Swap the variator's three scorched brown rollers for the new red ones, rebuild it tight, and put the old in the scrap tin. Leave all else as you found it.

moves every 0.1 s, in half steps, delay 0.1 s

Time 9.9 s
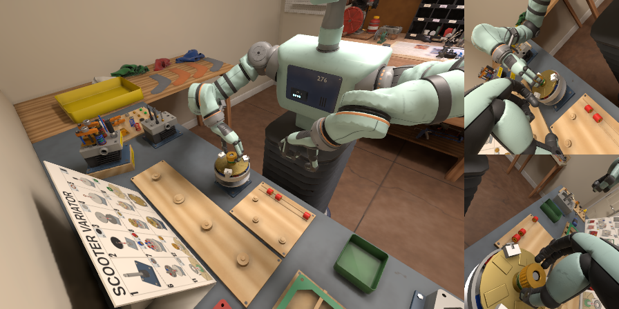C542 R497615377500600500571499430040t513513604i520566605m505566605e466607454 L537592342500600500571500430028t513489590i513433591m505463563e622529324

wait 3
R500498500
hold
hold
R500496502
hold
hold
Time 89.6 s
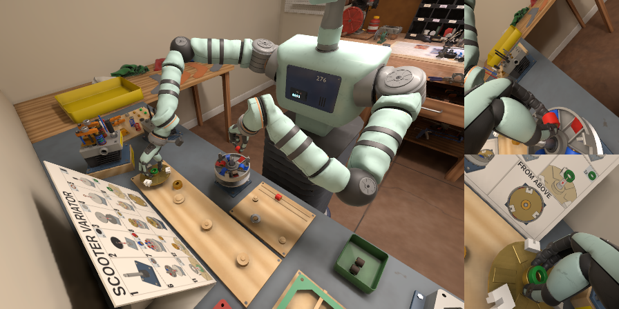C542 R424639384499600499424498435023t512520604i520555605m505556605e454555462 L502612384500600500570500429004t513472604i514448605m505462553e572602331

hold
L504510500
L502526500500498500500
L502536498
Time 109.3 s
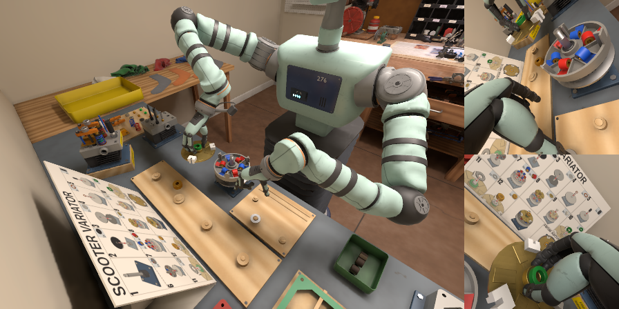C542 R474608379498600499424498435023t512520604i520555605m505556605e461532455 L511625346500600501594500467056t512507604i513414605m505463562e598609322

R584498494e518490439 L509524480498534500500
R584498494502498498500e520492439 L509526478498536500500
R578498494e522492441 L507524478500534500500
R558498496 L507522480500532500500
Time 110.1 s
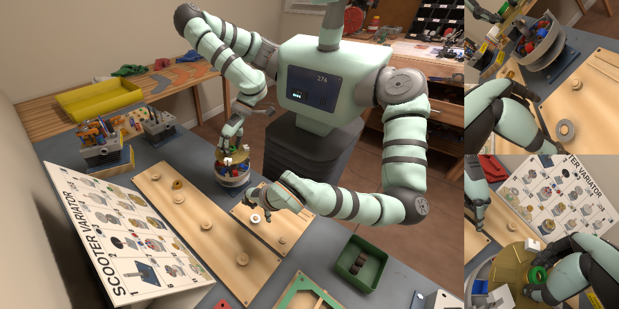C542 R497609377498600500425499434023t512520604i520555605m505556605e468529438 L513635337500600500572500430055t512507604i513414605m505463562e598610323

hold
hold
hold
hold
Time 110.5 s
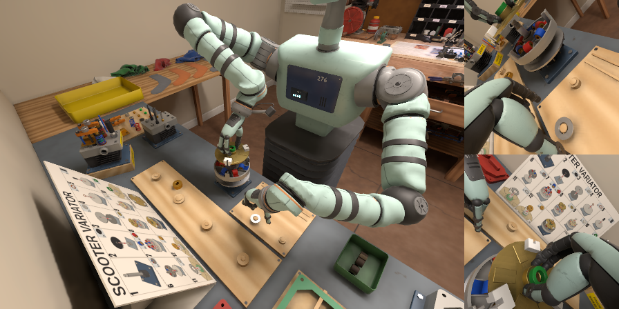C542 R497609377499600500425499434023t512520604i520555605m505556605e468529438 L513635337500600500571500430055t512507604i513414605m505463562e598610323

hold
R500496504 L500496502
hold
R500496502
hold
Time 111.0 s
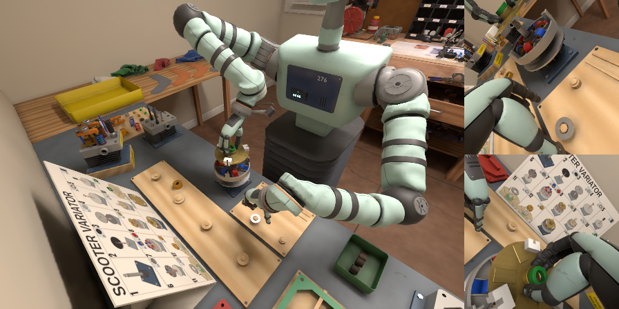C542 R497609377499600500425499434023t512520604i520555605m505556605e468529438 L513635337500600500571500430055t512507604i513414605m505463562e598610323

L500498502
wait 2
Lt500501500i500499500
Lt500503499i500497499
Lt500503499
hold
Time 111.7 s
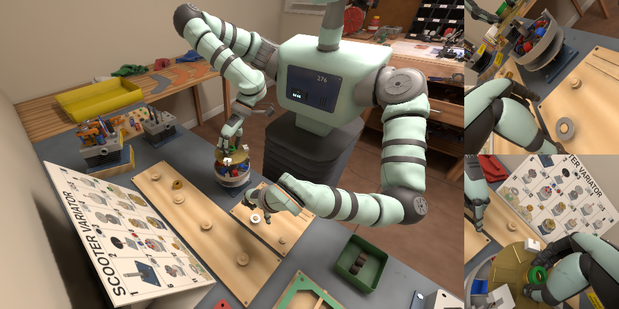C542 R497609377499600500425499434023t512520604i520555605m505556605e468529438 L513635337500600500571500430058t512509604i513413604m505463562e598610323

hold
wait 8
R502502502502498502500 Lt500496501i500501500
R500510502 Lt500491499i500506500
R500514502 Lt500488495i500511493
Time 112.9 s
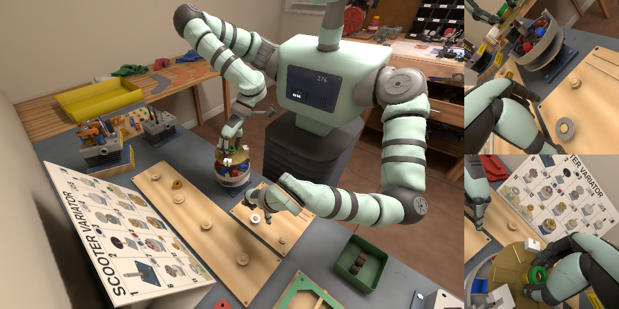C542 R497610377498600501426499433023t512520604i520555605m505556605e468530437 L513635337500600500571500430054t512506604i513416605m505463562e598610323

R502516502 Lt500487488i500511490
R502518502 Lt500489488i500510487
R502518504 Lt500494496i500503498
R502514502 Lt500496499i500504499m500500499
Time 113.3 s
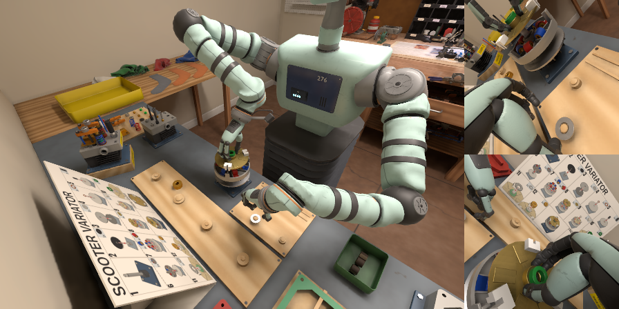C542 R497615377498600501426499433023t512520604i520555605m505556605e467533435 L513635337500600500571500430032t513491593i513430594m505463562e598610323

R502510502 Lt500497497i500503497m500499500
Lt500499497i500502496m500500501
Lt500499498i500501498m500500501
Li500501499
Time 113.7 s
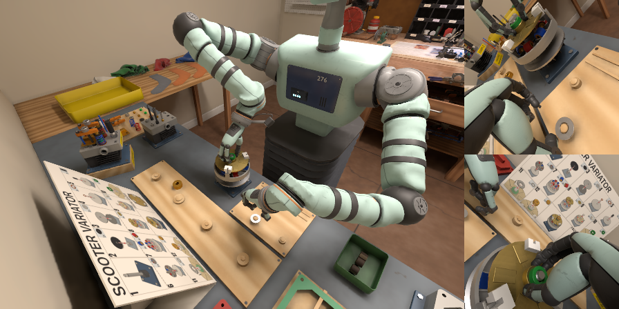C542 R497617377498600501426499433023t512520604i520555605m505556605e467534434 L513635337500600500571500430028t513489591i513433592m505463563e598610323

hold
R500496502
R500500502
R502504502
R502506502
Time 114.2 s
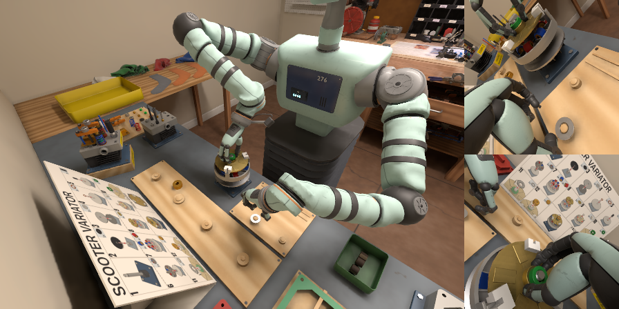C542 R497618377498600501426499433023t512520604i520555605m505556605e467535433 L513635337500600500571500430027t513488591i513434591m505463563e598610323

R500506502
R502506502
R502506502
hold
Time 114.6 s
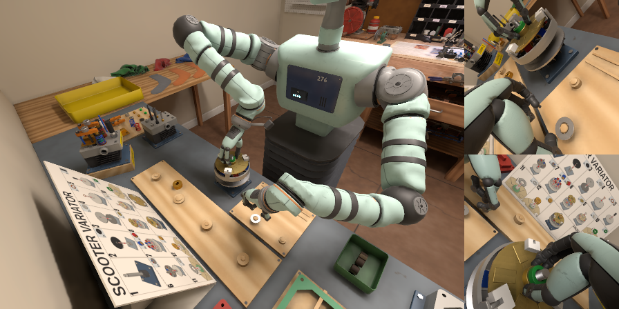C542 R497620377498600501426499433023t512520604i520555605m505556605e467536432 L513635337500600500571500430027t513488591i513434591m505463563e598610323

hold
hold
R500498502t501507499i499496499m500497499 L502512502
Rt500499500i500499500m500499500 L502528502
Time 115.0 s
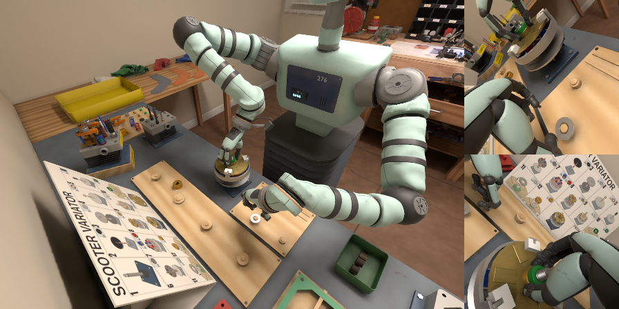C542 R497621377498600501426499433023t512520604i520555605m505556605e467536432 L513636337500600500571500430027t513488591i513434591m505463563e598610323

Ri500501500m500501500 L500538502
R502496502t500499500i500502500m500502500 L500540504t501497500i501503500
R502482504t500499500i500503500m500503500 L500532502t501495499i501505500
R502466502t500498500i500503500m500503500 L500520502
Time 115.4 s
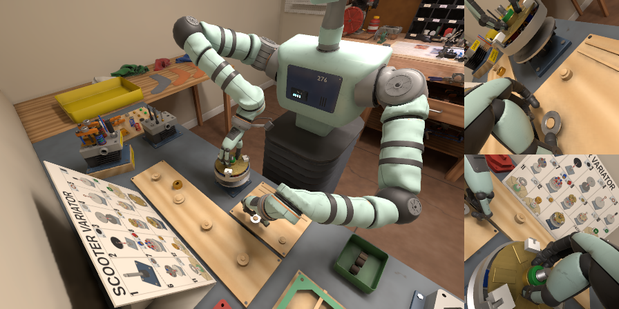C542 R497619377498600501426499433027t512518605i521557606m505559606e467536433 L513645337500600500571500430024t513486591i514436591m505463563e599614326

R498454502t500493500i500509500m500507500 Lt500497500i500505500
R490450502t500499500i500503500m500502500 Li500505500
R462462501t500496500i500507500m500505500 Lt500499500i500505500
R432480498t501496500i499506500m500505500 L500498502t501497500i501505500
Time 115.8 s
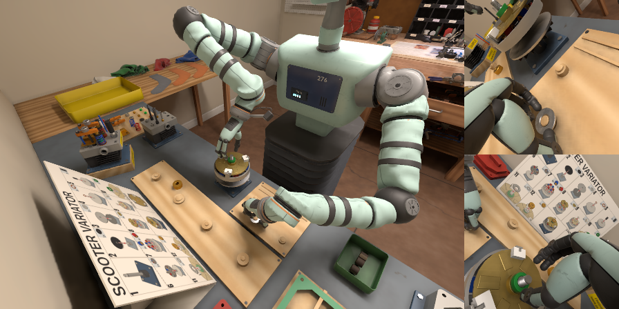C542 R493610377498600501426499433037t512514605i521563606m505563606e466530440 L513646337500600500571500430018t513483590i514442591m505463563e599615327

R410494496498502498500 L500498502t501496500i501505500
R400504497 Lt500499500i500501500m500500499
R400516495498500498500 Lt500497499i500503499m500500498
R406532495 Li500503498m500500497
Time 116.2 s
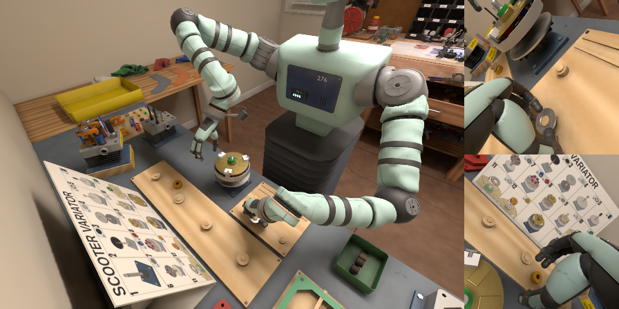C542 R472612376500600501425500434045t513510605i520569606m505568606e461535452 L513646337500600500571500430016t514482591i514443592m505463562e599615327

R414550494498502500500 Lm500500497
R422562494 Lm500500497
R430564496498502502500 Lm500500497
R440562496
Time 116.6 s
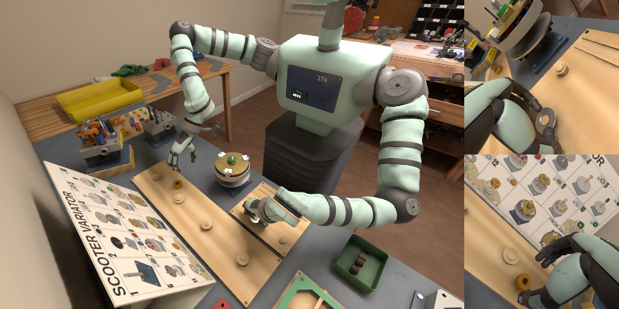C542 R454624374500600500425500434045t513510605i520569606m505568606e457544454 L513646337500600500571500430016t514481591i514443591m505463558e599615326

R458546497 Lm500500497
R476528499
R490512500
R498502500500502500500
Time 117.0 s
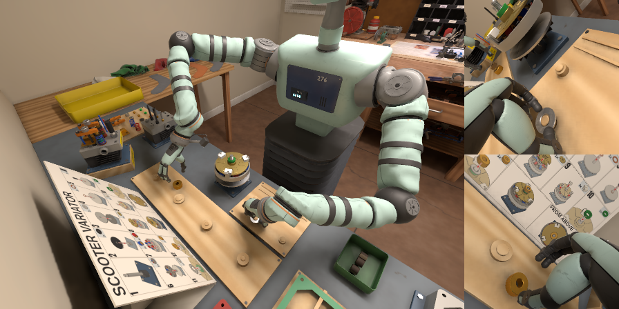C542 R447632373500600500424500435045t513510605i520569606m505568606e456550453 L513646337500600500571500430016t514481591i514443591m505463555e599615326

hold
hold
hold
hold
L500490502
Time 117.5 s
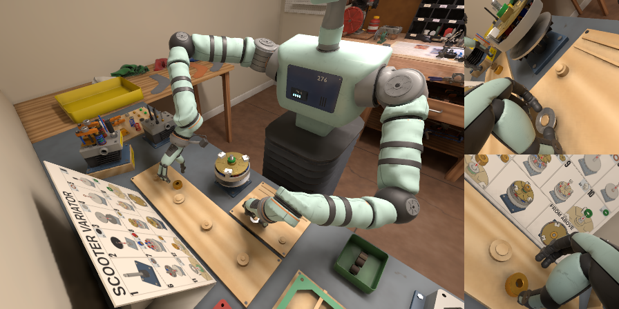C542 R447632373500600500424500435045t513510605i520569606m505568606e456550453 L513646337500600500571500430016t514481591i514443591m505463555e599615326

L500480502
L500468502
L502458502e492486490
L502434502e490474482
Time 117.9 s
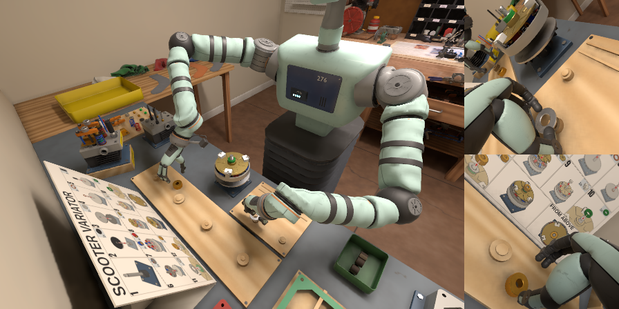C542 R447632373500600500424500435045t513510605i520569606m505568606e456550453 L513640337500600500571500430016t514481591i514443591m505463555e598612325

L500414504e485460474
L497408518
L489412536
L480428561
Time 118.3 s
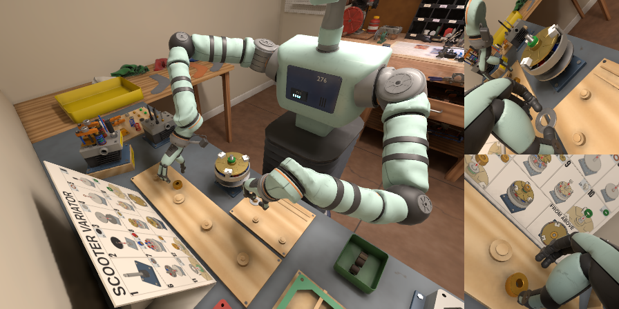C542 R447632373500600500424500435045t513510605i520569606m505568606e456550453 L511622341500600500571500430016t514481591i514443591m505463555e594603319

L472446579
L466462589
L467472591e441494524
L470482581
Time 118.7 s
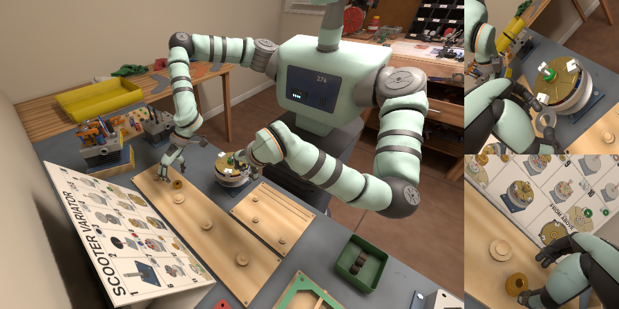C542 R447632373500600500424500435045t513510605i520569606m505568606e456550453 L504613359500600500571500430016t514481591i514443591m505463555e582598322

L474490571
L478498563
L480502557t498498499i501504499m500499499
L483504544
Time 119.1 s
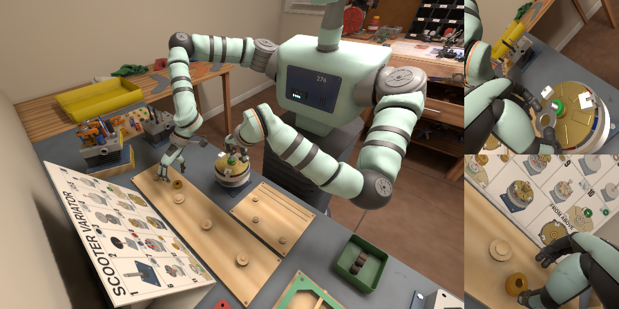C542 R447632373500600500424500435045t513510605i520569606m505568606e456550453 L498613374500600500571500430016t514481591i514443591m505463555e573598327

L487502532
L494500518
hold
hold
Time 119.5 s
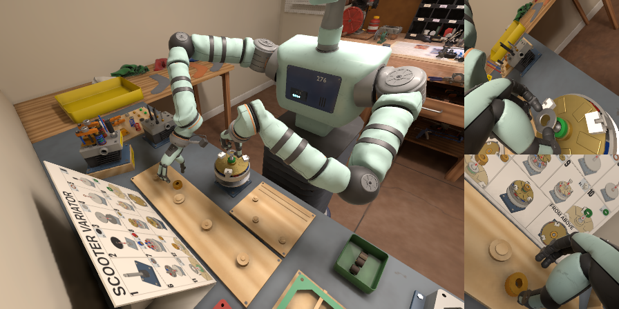C542 R447632373500600500424500435045t513510605i520569606m505568606e456550453 L496613378500600500571500430016t513481591i515442592m505462554e570598329

hold
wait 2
L504498498
hold
hold
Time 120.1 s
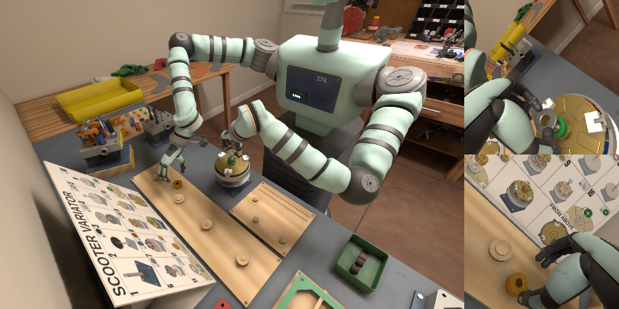C542 R447632373500600500424500435045t513510605i520569606m505568606e456550453 L496614378500600500571500430016t513481591i515442592m505462554e571598329

hold
R500512502t500501500i500499500 L502504502
R498528502t500502500i500498500m500498500 L502512502
R498540500 L502518500e504520510
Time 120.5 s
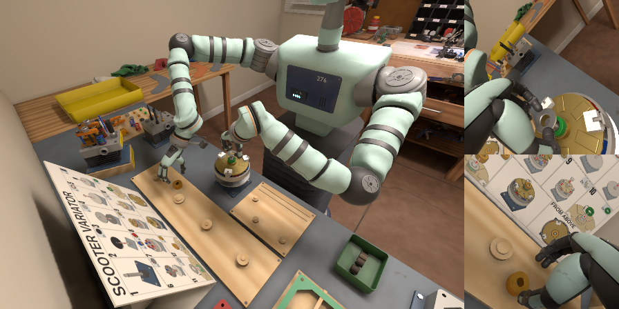C542 R446635374500600500424500435044t513511605i520568606m505568606e456552452 L496615378500600500571500430016t513481591i515442592m505462554e571599329

R500544500t500503500i500498500m500497500 L502518500t500499499i500503499
R502534500t500508500i500493500m500492500 L502516500i500501500
R504522502t500512500i500488500m500488500 L502514502t500501500i500499500
R502508502t500506500i500493500m500497500 Lt500502500
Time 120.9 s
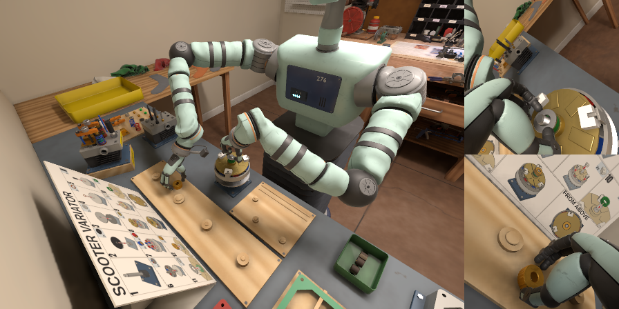C542 R446644374500600500424500435030t513518605i520561606m505560606e455557450 L496619378500600500571500430016t513481591i514442592m505462554e572603331

Rt500502499i500500499m500500499 L504500500t500503500i500498499
Rt500504498m500499498 Lt500504500i500496500m500500501
Rt500504499 Lt500505500i499493500m500501504
R502498500t500507499i500495499m500494499 Lt500503500m500501506
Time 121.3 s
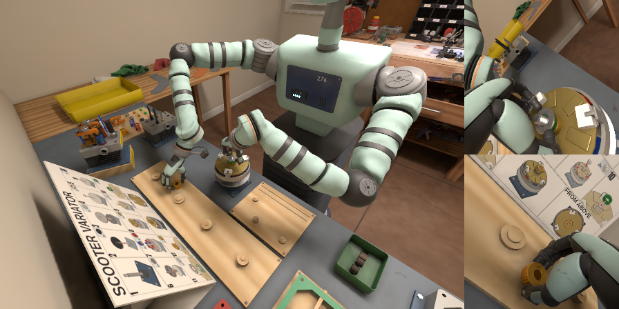C542 R446644374500600500424500435030t513519604i520561605m505561605e455558450 L496620378500600500571500430023t513486591i514438592m505463556e572603331

Lm500501506
R504496500
Ri500497500 Lm500500502
hold
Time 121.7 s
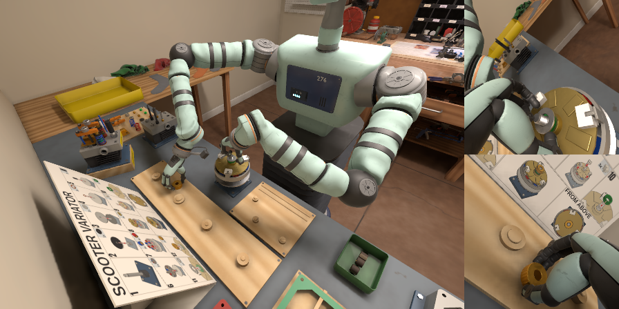C542 R446644373500600500424500435028t513518604i520559605m506559605e455558450 L496620378500600500571500430025t513487591i514434592m505464562e572603331

hold
Rt501513497i499495499m499493498 L502484500t500502500i499498500
R502496500t502520495i499491498m499490497 L504468500
R502486500t502522494i499490498m499489496 L508456496
R504472500t502522494m500488496 L516452488
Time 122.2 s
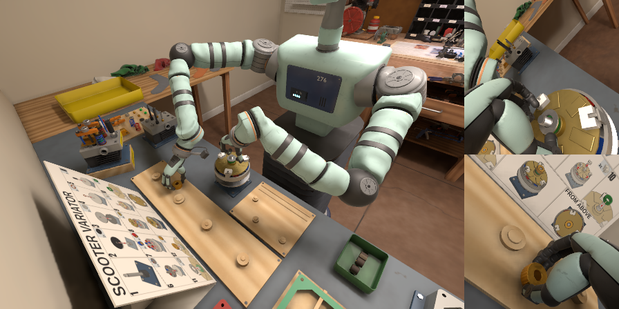C542 R446644373500600500424500435027t513519604i520558605m505559605e455557450 L497616377500600500571500430028t513488591i513433592m505463562e572599329

R504454502 L535458469
R504438502i498490497 L555466450e547488463
R508416500500498500500 L568470440e561492460
R516400500500494500500 L572470434e569488458
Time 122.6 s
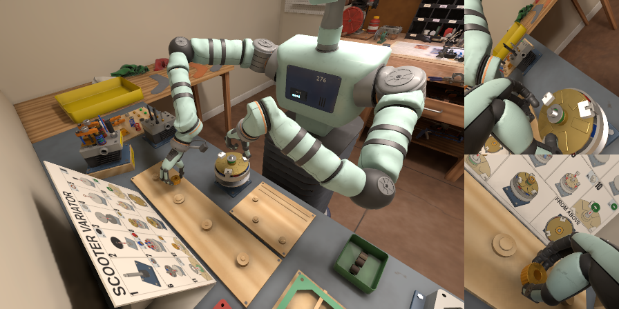C542 R446633374500600500424500435026t513520604i520558605m505559605e456549453 L505608369499600500571500430028t513489591i513432592m505463562e581595321

R540404503500484500500 L574468436e573482460
R564418506500474500500 L574466438e573478464
R580440508500468500500 L574464438e575474470
R588458508500464500500 L572462440e575472474
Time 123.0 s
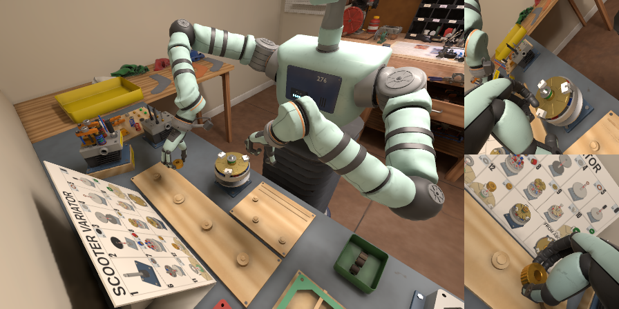C542 R456615374500600499434499425026t513520604i520558605m505559605e458539459 L521601355499600500571501430028t513489591i513432592m505463562e597591313

R590468508502462500500 L568464444e569472480
R590474508502462500500 L561468452
R586480508500462498500 L545476465
R582486508500462498500 L527484477
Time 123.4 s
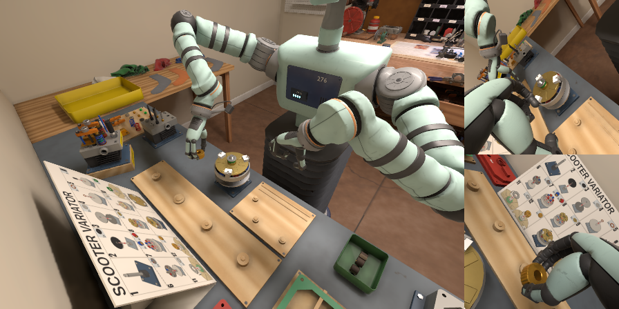C542 R476609376499600500457499410026t513519605i520558605m505559605e460535461 L534594344499600500571501430028t513489591i513432592m505463562e611585310

R580492508500464500500e506490484 L514490490
R576498508500466500500e505492480
R562502506500472498500
R546504505500478498500
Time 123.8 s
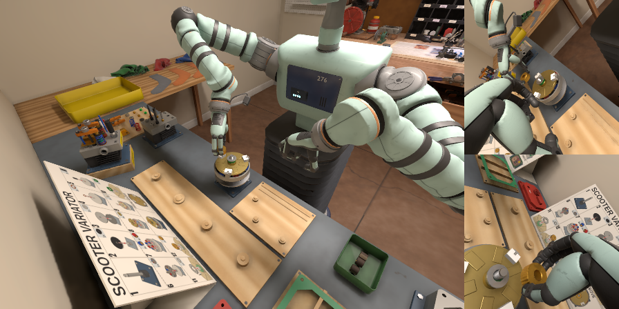C542 R492608377499600500482499402026t513519605i520558605m505559605e461533458 L537592342500600500571500430028t513489591i513432592m505463562e613584309

R528508503500486498500
R512512502
R504508502
hold
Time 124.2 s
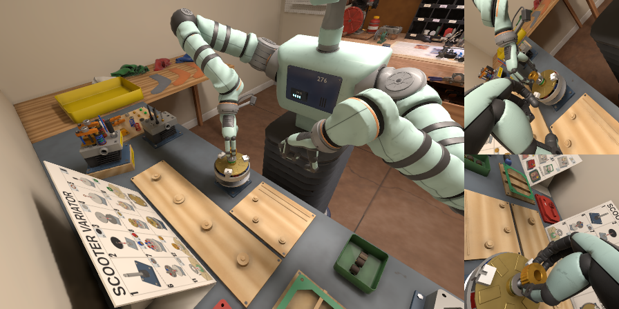C542 R497610377500600500490500400026t513519604i520558605m505559605e460535456 L537592341500600500571500430028t513489591i513432592m505463562e613584309

hold
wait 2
R500496502
R498496504 L500498504
hold
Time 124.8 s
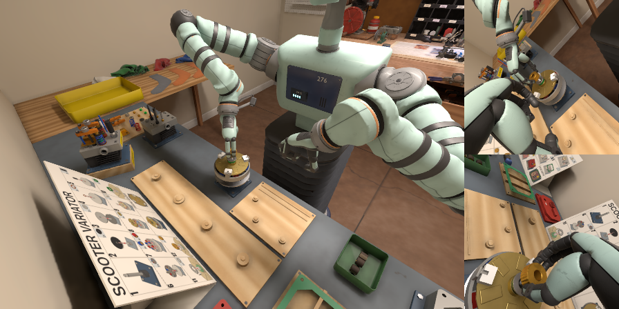C542 R497610377500600500490500400026t513519605i520558605m505559605e460535456 L537593342500600500571500430028t513489591i513432592m505463562e613584309

hold
hold
R502504502
R502510502
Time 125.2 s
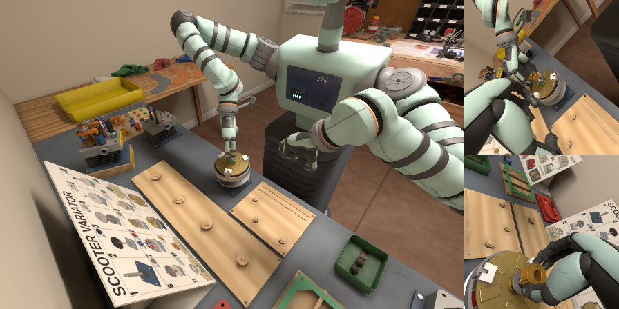C542 R497611377500600500490500400026t513519605i520558605m505559605e460535456 L537593342500600500571500430028t513489591i513432592m505463562e613584309

R502512502
R502510502t501522493
hold
hold
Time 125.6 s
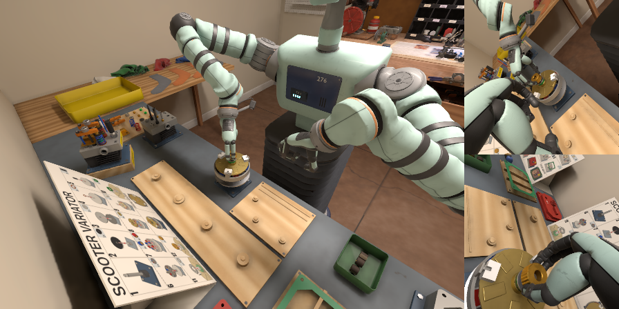C542 R497613377500600499490500400026t513520604i520558605m505559605e459537455 L537593342500600500571500430028t513489591i513432592m505463562e613584309

hold
R502500502500546500500
R500500502500592500500
R500500500500608500500e531488405
R502500500500610500500
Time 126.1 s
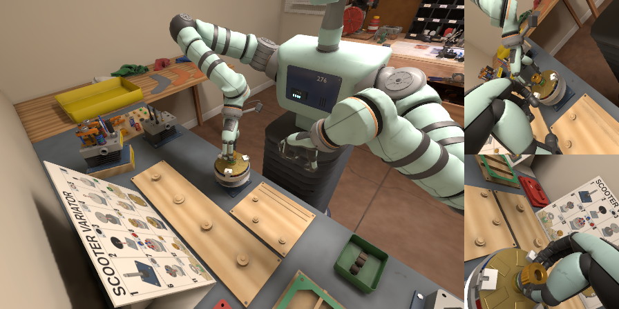C542 R497613377500600500449500414026t513520604i520558605m505559605e463536443 L537593342500600500571500430028t513489591i513432592m505463562e613584310

R500498502500610502500
R500500502500612502500
R500500502500612502500
R500498504500610500500
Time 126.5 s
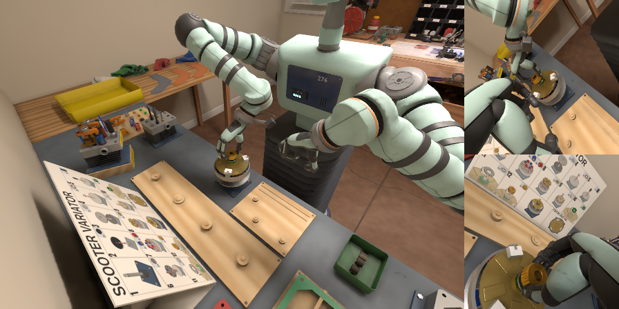C542 R497613377500600500402500480026t512520604i520558605m505559605e472535424 L537593342500600500571500430028t513489591i513432592m505463562e613584310

R500500504500610500500
R502500504500610500500e517540460
R502498504500610500500
R502500504500610500500
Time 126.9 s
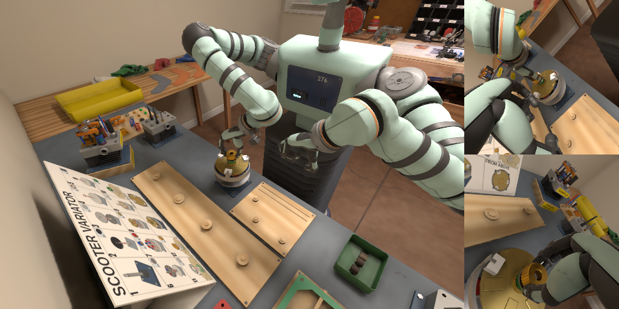C542 R496613377500600500419500559026t512520604i520558605m506559606e476542416 L537593342500600500571500430028t513489591i513432592m505463562e613584310

R502500504500608500500
R504498504498608500500e476564507
R504500504498610500500
R502500504500610500500
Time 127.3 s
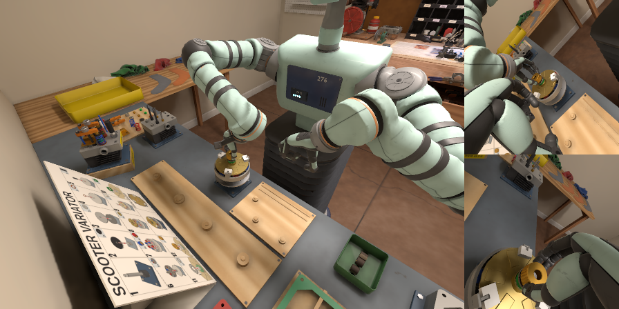C542 R497613377499600499489501599026t514520604i520559605m506559606e471554418 L537593342500600500571500430028t513489591i513432592m505463562e613584310

R502498504500610500500
R504498502498608498500
R504500502498608498500e470606559
R504500504500610500500
